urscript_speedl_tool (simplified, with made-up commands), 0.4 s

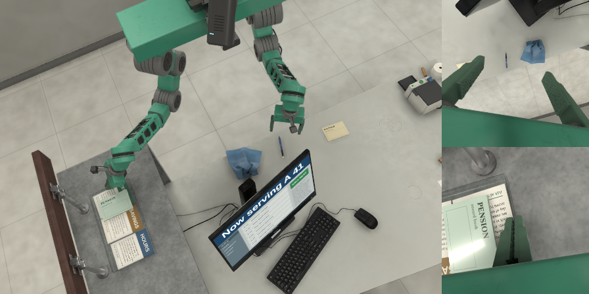R -625 1453 535, -53 81 -24, -41 0 91, 2. L 114 1443 761, -8 100 -6, -99 -7 14, 104. Base. Camera 1963, -10 90 43, 99 11 0

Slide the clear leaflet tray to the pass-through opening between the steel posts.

right: speedl(in_tool([0.000, 0.000, 0.000, 0.00, 0.00, 0.00]), a=5)
right: rq_move(221)
left: speedl(in_tool([0.000, 0.000, 0.000, 0.00, 0.00, 0.00]), a=5)
left: rq_move(0)
set_base([0.000, 0.000, 0.000])
